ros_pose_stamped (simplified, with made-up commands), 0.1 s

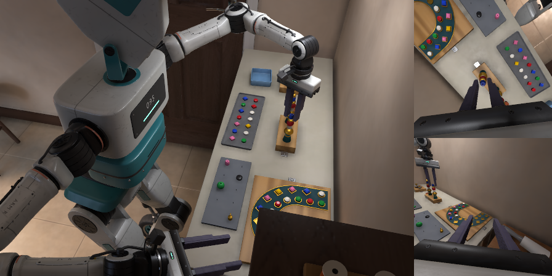R 483 -289 180, 73 61 -31, 64 -76 0, 60. L 520 289 149, 0 0 -100, -92 39 0, 26. Base. Camera 590 -728 990, -25 67 -70, 94 35 0
right_pose: {position: {x: 0.4834, y: -0.2893, z: 0.1801}, orientation: {x: -0.760, y: -0.277, z: -0.552, w: 0.203}}
right_gripper: {position: 0.0601}
left_pose: {position: {x: 0.5203, y: 0.2885, z: 0.1489}, orientation: {x: -0.553, y: 0.834, z: 0.000, w: 0.002}}
left_gripper: {position: 0.0262}
base: {forward: 0.0000, left: 0.0000, turn_left: 0.000}

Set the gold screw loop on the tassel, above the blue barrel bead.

left_pose: {position: {x: 0.5205, y: 0.2881, z: 0.1549}, orientation: {x: -0.552, y: 0.834, z: 0.000, w: 0.002}}
base: {forward: -0.0002, left: 0.0000, turn_left: 0.000}
